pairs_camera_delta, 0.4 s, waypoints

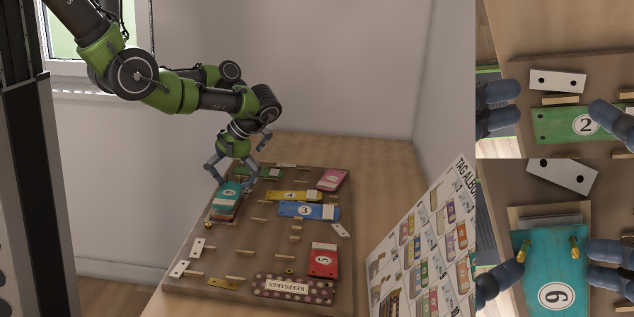R -12 71 1228, -1 92 39, 98 9 -18, 45, tips 0 -31 129, 12 31 131, -12 31 131. L 32 -27 1466, 1 93 36, 93 13 -34, 50, tips 0 34 131, 12 -33 132, -12 -33 133. Base. Camera 583, 1 -93 -37

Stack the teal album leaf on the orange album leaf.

R: position x=-1 y=+11 z=+4 rotation rx=-0.4 ry=-0.2 rz=+0.5 grip=-15 thumb thumb_x=+0 thumb_y=+16 thumb_z=-7 index index_x=+0 index_y=-12 index_z=-4 middle middle_x=+0 middle_y=-12 middle_z=-4 | L: grip=+1 thumb thumb_x=+0 thumb_y=+0 thumb_z=+0 index index_x=+0 index_y=+0 index_z=+0 middle middle_x=+0 middle_y=+0 middle_z=+0 | base forward=+0 left=+0 turn_left=+0.0
